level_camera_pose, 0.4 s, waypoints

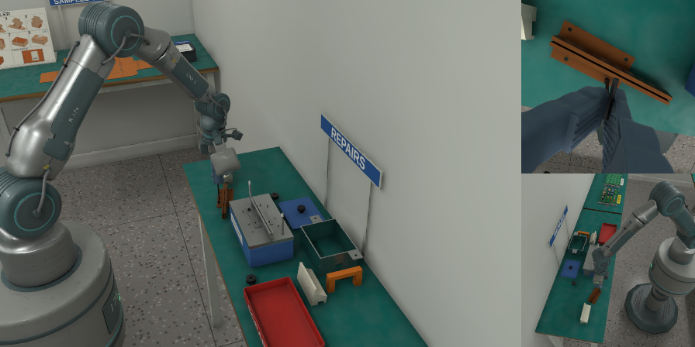R -156 804 1265, -1 100 1, 22 1 -98, 3. Base. Camera 898, -2 53 85, 100 3 0
R461701566499600501522501402003 B500500500

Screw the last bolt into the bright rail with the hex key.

R461702566499600500521500402000
